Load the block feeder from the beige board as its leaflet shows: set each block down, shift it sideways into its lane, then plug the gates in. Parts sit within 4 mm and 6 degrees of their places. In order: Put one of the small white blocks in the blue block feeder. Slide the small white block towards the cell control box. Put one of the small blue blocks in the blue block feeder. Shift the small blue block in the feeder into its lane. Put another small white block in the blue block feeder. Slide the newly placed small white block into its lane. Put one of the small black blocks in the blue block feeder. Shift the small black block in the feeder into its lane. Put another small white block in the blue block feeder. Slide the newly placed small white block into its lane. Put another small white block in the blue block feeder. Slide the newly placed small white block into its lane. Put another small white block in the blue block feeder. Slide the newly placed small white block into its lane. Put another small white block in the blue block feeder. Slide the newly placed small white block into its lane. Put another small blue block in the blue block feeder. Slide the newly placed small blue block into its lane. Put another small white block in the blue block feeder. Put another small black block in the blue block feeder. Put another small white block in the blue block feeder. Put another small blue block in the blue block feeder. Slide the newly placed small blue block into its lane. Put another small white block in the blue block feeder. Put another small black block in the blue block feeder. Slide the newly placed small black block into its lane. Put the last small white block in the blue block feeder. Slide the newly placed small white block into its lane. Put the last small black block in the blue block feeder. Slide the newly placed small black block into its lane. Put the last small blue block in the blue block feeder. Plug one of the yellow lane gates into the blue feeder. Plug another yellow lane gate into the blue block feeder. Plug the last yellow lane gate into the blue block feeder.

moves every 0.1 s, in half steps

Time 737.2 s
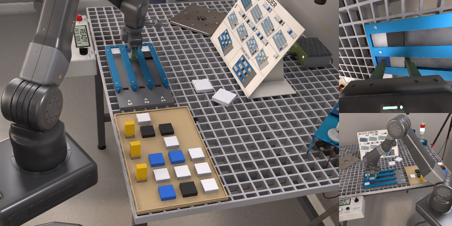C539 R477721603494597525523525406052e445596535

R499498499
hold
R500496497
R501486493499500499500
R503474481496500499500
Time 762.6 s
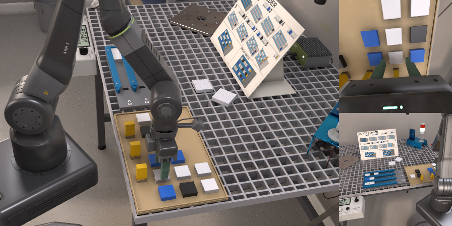C539 R507718453500600500524500403052e464578469

R500510500
R500524500
R500530500
R499526499
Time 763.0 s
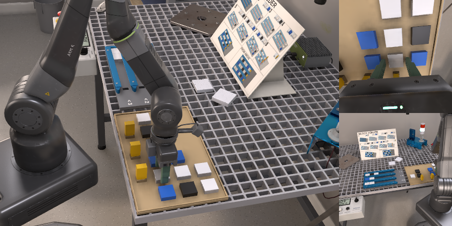C539 R507723453500600500524500403052e469580469

R497518500
R497510500
hold
R499500501
R499500501500500500460
R499500501500500500460
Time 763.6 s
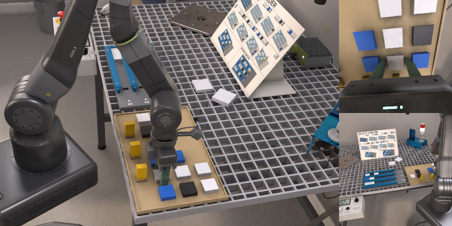C539 R507725453500600500524500403052e472582469

R497498500500500500460
hold
R499498501500500500461
hold
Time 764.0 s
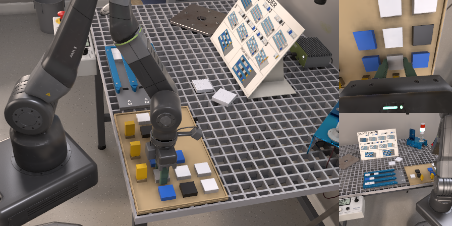C539 R507725453500600500524500403039e472582469

R499498501
R497484500
R497470503
R494466524
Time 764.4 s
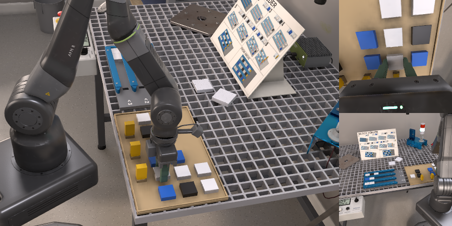C539 R507722453500600500524500403039e469580469

R491472551
R487484580
R483494598
R482498608
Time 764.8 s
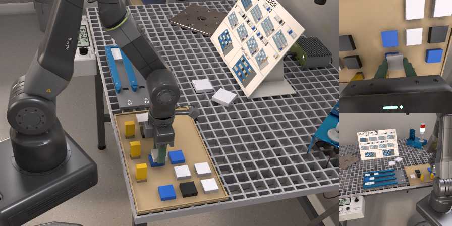C539 R505718466500600500524499403039e462577477

R481498610
R481500610
R481500610
R482500608
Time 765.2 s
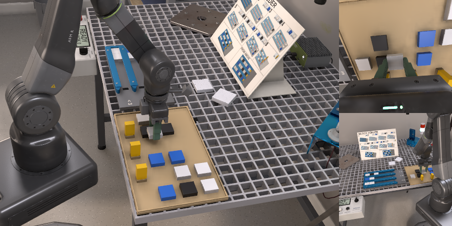C539 R501718492500600499524499403039e458577488

R482500608
R482500608
R482500608
R482498608
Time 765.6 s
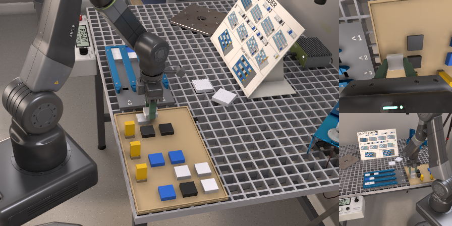C539 R497718513501600499524499403039e454579499

R482500608
R482506606
R482510597
R486512574
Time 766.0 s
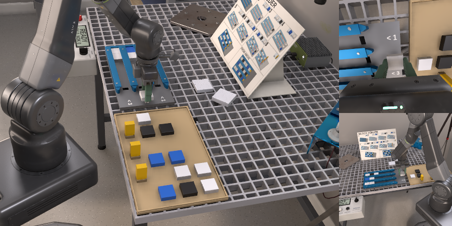C539 R493719538500600499524499403039e452582510

R489512547
R494506522
hold
hold
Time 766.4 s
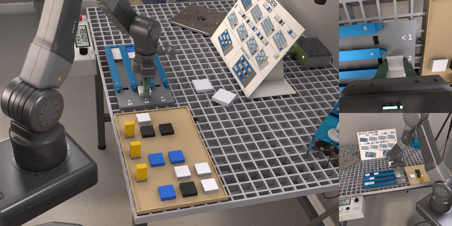C539 R492721545500600500524500403039e452584514

hold
hold
hold
R501498496
hold
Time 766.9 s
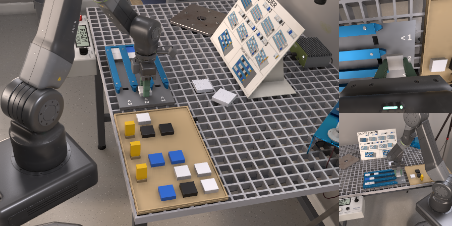C539 R492721545500600500524500403039e452584514

hold
R497500497
hold
R499500499
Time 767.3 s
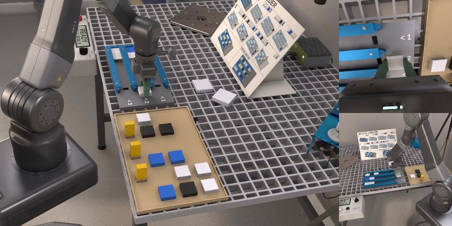C539 R492721544500600500524500403039e452584514

R500506500
R499512499
R497510500
R497506500500500500513
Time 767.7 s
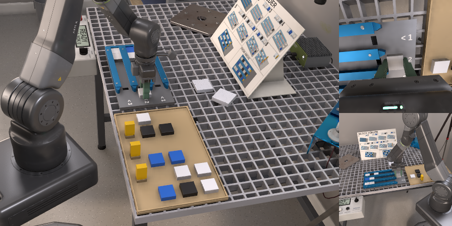C539 R492723545500600500524500403039e453585515

hold
hold
hold
hold
R498498509504502501500
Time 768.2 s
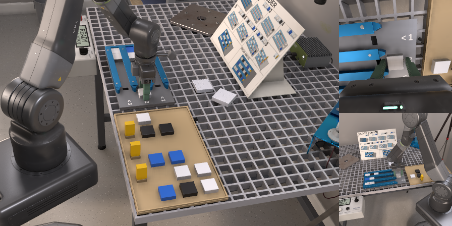C539 R492723545500600500524500403052e453586516

R493498523509500502500
R488494546513500504500
R482492567520500505500
R479490579524500506500
